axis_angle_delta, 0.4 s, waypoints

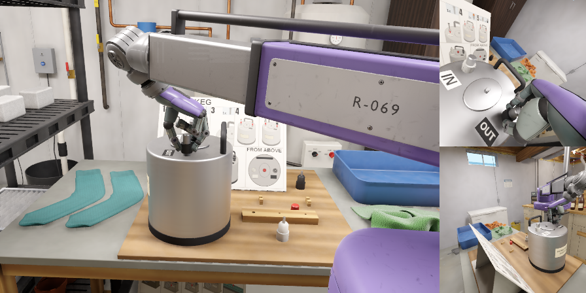R 481 447 252, 0 0 -100, 32 -95 0, 17, tips 15 30 122, 23 62 123, 7 62 123, -8 29 64, -17 31 56. Base. Camera -218 324 490, 94 7 -32, 8 -100 3

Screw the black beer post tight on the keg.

position: 0.0 0.0 0.1; rotation: -0.04 0.04 1.00 1.0; gripper: 1.8; thumb: 0.0 -0.1 0.0; index: 0.1 0.1 0.0; middle: 0.0 0.0 0.0; little: 0.0 0.0 0.1
base: 0.0 0.0 0.0
